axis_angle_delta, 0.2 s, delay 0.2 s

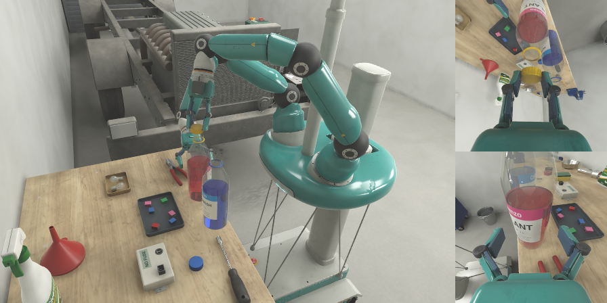R 519 -21 100, 13 94 -32, 99 -14 0, 96. L 529 29 288, 26 38 -89, -82 57 0, 38. Camera 787 841 759, -34 -76 -56, -92 39 3

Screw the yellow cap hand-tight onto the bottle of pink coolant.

right position: 0.6 4.1 -0.8; rotation: -0.28 -0.63 0.73 0.1
left position: -0.6 -0.8 -1.6; gripper: 3.0
